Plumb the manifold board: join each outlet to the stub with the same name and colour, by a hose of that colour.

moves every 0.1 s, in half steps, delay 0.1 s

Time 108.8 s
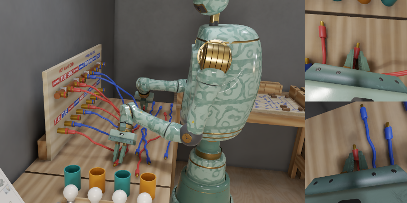C519 R497667697506586550599500488015e566616676 L472666527485587452405500531015e544626520

R510456499500498504500 L508460499500504504500e514502503
R514440497501494508500 L514446499503506506500
R524432496501490512500 L528438497503508512500
R536434495501488514500e560484523 L544438496501512516500
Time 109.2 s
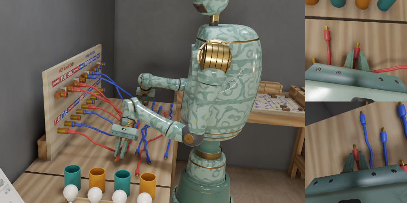C519 R499658697501587550600504491015e572615677 L474657527480587455406496534015e550627520

R552444493501488516500e579472531 L570446494501514516500
R563456490501488514500e589466530 L588456494501512514500
R562464476501490510500 L588466500501512510500
R549468459501492506500 L573470507499514506500e563492468
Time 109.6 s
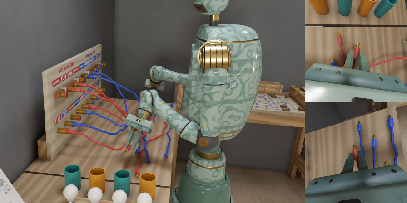C519 R511646695487585550599515500015e589609682 L489646526466584459411484543015e567627512

R518472434498492504500 L532478519496522500500e522496476
R492474412498488502500e486548435 L489488529496530496500
R470474394496480502500e464560415 L449498537495540494500
R459472383496470504500e455552422 L429504541495548494500
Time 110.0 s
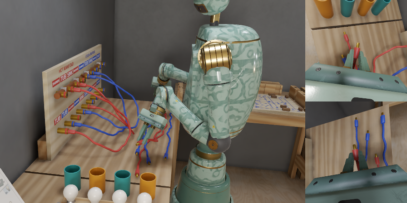C519 R514641683481585549598518506015e591614675 L494642530459583462418485555015e568626509

R455472378494464505500e450538440 L421504539495552494500
R457474377495460507500e454532434 L419500537495552494500
R455474378495460507500e454526432 L423488533495552494500
R455472378495460507500e449520442 L428474527495552494500
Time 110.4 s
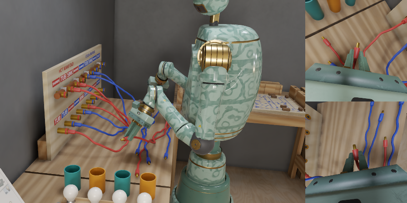C519 R503635654465586538592523533015e578624656 L476642539451584477446491584015e546625502

R455472378493458507500e442512453 L433456518495552494500
R453474380492458505500e438508459 L437444514495552494500
R442476387492458505500e427502469 L441436509495550494500
R430476396495458507500e416494484 L442434507493548495500
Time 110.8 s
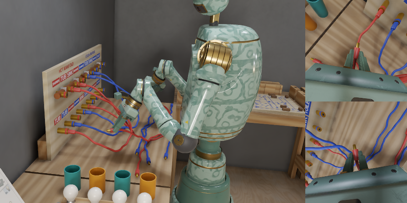C519 R492629629453585522577528557015e565626646 L463633543448585493481496598015e530620498

R415480407493458507500e404484505 L442434507496542496500
R402482419493458507500e396472522 L440434507496532496500
R393490427492458505500e395460534 L442434505498520498500
R391498432492458505500 L442434505500510500500
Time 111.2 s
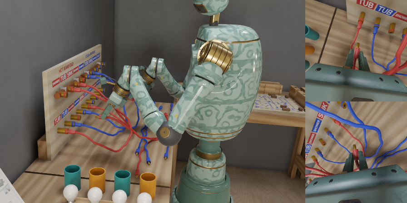C519 R474625610445584503555533577015e543621648 L450619545450587504508500600015e516613499

R392510440493458507500 L442434503
R393526446493458507500 L442434503
R395542451493460507500 L444442503
R401550455493464507500 L448454503
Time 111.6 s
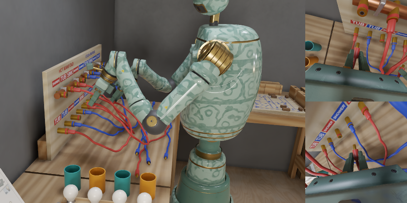C519 R451629597445582483529538588015e528612652 L438605546451587506511499599015e503604505

R418550455493472507500 L458472502
R438546455494480505500 L468488503
R460542455496488502500 L480498502
R476536460 L492502501
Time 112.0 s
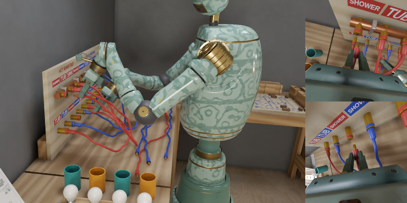C519 R435639587447579470510541590015e521608646 L429601546451587506511500599015e499600507

R487526469 L498502500
R492518479
hold
R500504498
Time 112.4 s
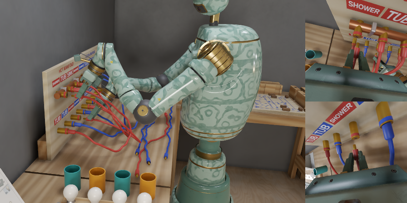C519 R433644581447579469509542590015e520607642 L429601546450587506511499599015e499600507

hold
hold
hold
hold
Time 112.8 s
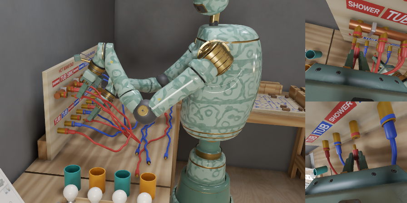C519 R432644581447579469510542590015e520607641 L429601546450587506511499599015e499600507

hold
R500500502
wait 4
R500498504 L500496498
R499496506500500502500 L498496496498500502500
R497494508 L495494494
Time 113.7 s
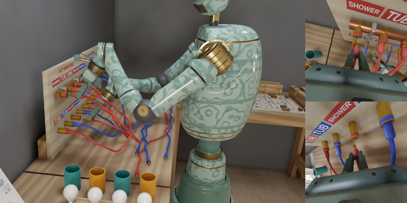C519 R432644581446579469510542590015e520607642 L428601546450586506511500599015e499600507

R497494510500500502500 L495494494498498504500
R495494512 L493492495
R495496511 L494494497500500502500
R491496507 L490496497
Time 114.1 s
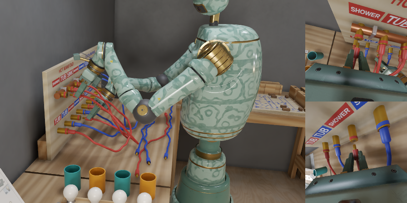C519 R431643584446578469509542590015e519607643 L427600545448585505510501599015e498599506

R486500503 L486500497
R484502501 L484502499
R484502501 L484502501
R482500502 L484500503
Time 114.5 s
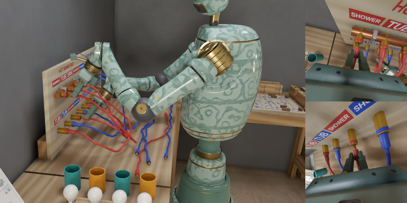C519 R428644584446578469509542590015e518605642 L424600545448585505510501599015e497597506

R480500504 L480500500
R476500504 L476500500
R470500505 L472500501
R468502507500502502500 L470502499
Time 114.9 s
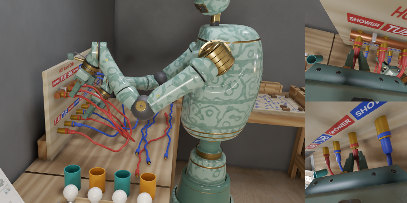C519 R426644584447579468509542590015e515603641 L422600545450586505511501599015e495595507

R461502508 L462502499
R461502508 L462502497
R463502507 L466504497
R470502507 L474502498
